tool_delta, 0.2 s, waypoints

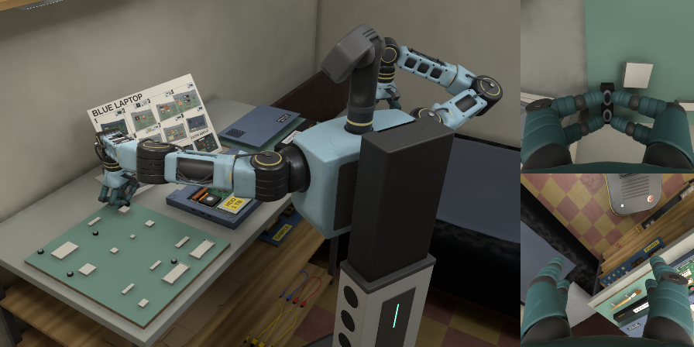R 367 697 1424, 0 100 0, -95 0 -30, 112, tips 19 -66 131, 19 66 131, -19 66 131, -19 -66 131. L -433 907 1272, 0 100 0, -49 0 -87, 6, tips 19 11 108, 19 -11 108, -19 -11 109, -19 11 109. Base. Camera 1740, 0 53 85, 100 0 0

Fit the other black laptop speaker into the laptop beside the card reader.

R500500500r500500500 L501499489500500500494t500495497i500507496m500507495r500492495 B500500500
